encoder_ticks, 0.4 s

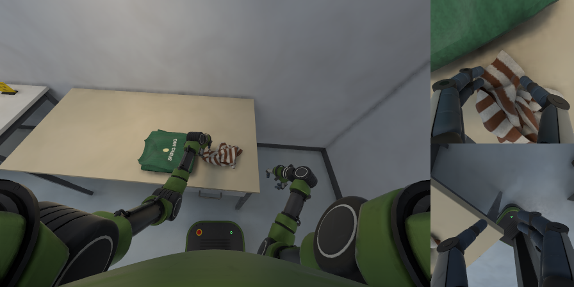R joints 34 -13 109 41 -85 106, 387 -333 867, 2 4 -100, -76 -65 -4, 51, tips 0 -35 146, 12 33 147, -12 34 146. L joints -14 16 73 16 -53 154, 600 65 841, -2 1 -100, 82 -57 -2, 61, tips 0 39 146, 12 -39 147, -12 -39 147. Torso joints 722. Base. Head 0 57. Camera 103 -1 1714, 54 0 -84, 0 -100 0
2436,1904,3284,2515,1083,3256,51,0,-35,146,12,33,147,-12,34,146,1886,2226,2877,2233,1450,3795,61,0,39,146,12,-39,147,-12,-39,147,722,0,0,2048,2049,2701

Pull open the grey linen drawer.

2436,1903,3284,2515,1083,3256,52,0,-35,146,12,34,147,-12,33,147,1871,2219,2869,2164,1491,3908,61,0,39,146,12,-39,147,-12,-39,147,722,0,0,2048,2047,2702
